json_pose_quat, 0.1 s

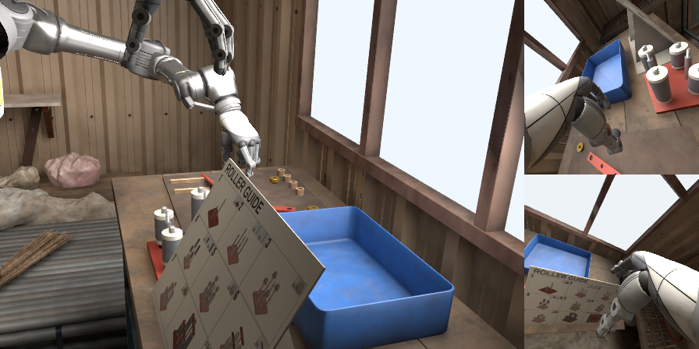R 596 -373 470, 0 0 -100, 100 -7 0, 104, tips 9 -10 133, 25 112 135, 7 113 135, -11 113 131. L 657 108 143, 1 0 -100, -64 77 -1, 27, tips 14 -20 125, 16 -80 125, 6 -47 79, -11 -44 71. Base. Camera 715 -1088 569, 0 94 -33, 100 1 4
{"right": {"position": [0.596, -0.373, 0.470], "rotation": [0.002, -0.730, -0.684, 0.000], "gripper": 0.104, "thumb": [0.009, -0.010, 0.133], "index": [0.025, 0.112, 0.135], "middle": [0.007, 0.113, 0.135], "ring": [-0.011, 0.113, 0.131]}, "left": {"position": [0.657, 0.108, 0.143], "rotation": [0.002, -0.339, 0.941, -0.003], "gripper": 0.027, "thumb": [0.014, -0.020, 0.125], "index": [0.016, -0.080, 0.125], "middle": [0.006, -0.047, 0.079], "ring": [-0.011, -0.044, 0.071]}, "base": [0.000, 0.000, 0.000]}

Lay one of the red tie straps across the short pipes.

{"left": {"position": [0.674, 0.133, 0.130], "rotation": [0.001, -0.259, 0.966, -0.003], "thumb": [0.014, -0.021, 0.122], "index": [0.017, -0.078, 0.123], "middle": [0.006, -0.048, 0.080], "ring": [-0.011, -0.044, 0.072]}}
